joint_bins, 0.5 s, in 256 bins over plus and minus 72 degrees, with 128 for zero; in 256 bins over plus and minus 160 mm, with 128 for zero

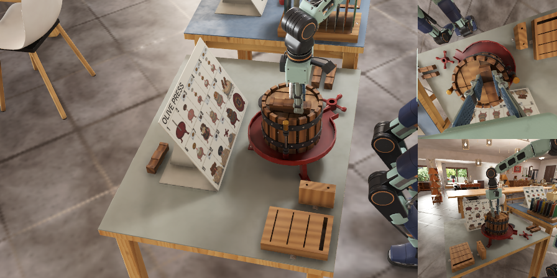R joints -34 32 13 87 -13 68 -129, 427 332 247, -1 -13 -99, 0 99 -13, 27. Torso joints 318. Base. Camera 270 1527 1274, 25 -68 -69, -96 -26 -9

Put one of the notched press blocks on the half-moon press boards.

129 128 129 129 129 126 127 0 128 128 128 128
